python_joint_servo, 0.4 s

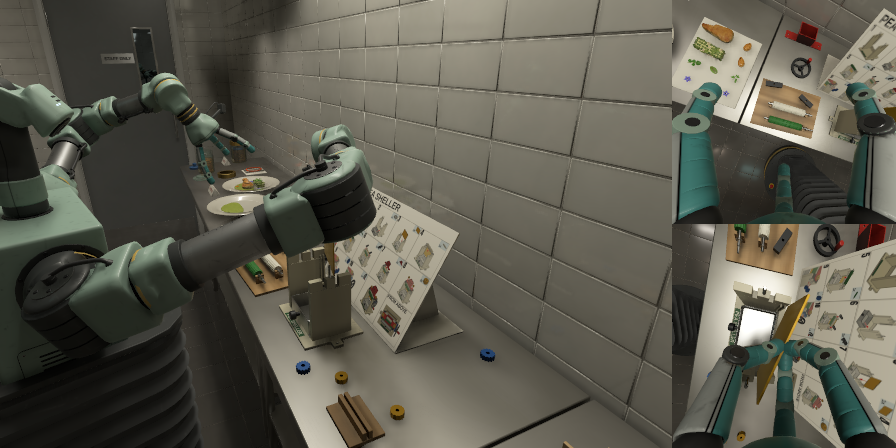R joints 114 32 -102 91 -90 77 -114, 572 -78 241, 22 38 -90, 86 -51 0, 0, tips 0 -8 145, 4 4 146, -5 4 144. L joints 135 62 -106 107 -110 93 -34, 526 330 347, 56 -11 -82, 49 -76 44, 142, tips 0 82 147, 71 -41 147, -71 -41 147. Torso joints 391. Base. Camera 9 -805 618, 58 73 -37, 78 -63 -2
right.servo_j([1.988, 0.561, -1.778, 1.592, -1.579, 1.336, -1.995])
right.gripper.move(0.000)
right.move_thumb(0.000, -0.008, 0.145)
right.move_index(0.004, 0.004, 0.146)
right.move_middle(-0.005, 0.004, 0.144)
left.servo_j([2.356, 1.077, -1.853, 1.859, -1.922, 1.616, -0.595])
left.gripper.move(0.142)
left.move_thumb(0.000, 0.082, 0.147)
left.move_index(0.071, -0.041, 0.147)
left.move_middle(-0.071, -0.041, 0.147)
torso.move(0.391)
base.move(0.000, 0.000, 0.000)

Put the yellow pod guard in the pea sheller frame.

right.servo_j([1.948, 0.537, -1.756, 1.456, -1.487, 1.415, -2.373])
right.gripper.move(0.047)
right.move_thumb(0.000, 0.024, 0.121)
right.move_index(-0.031, -0.018, 0.105)
right.move_middle(0.030, -0.017, 0.106)
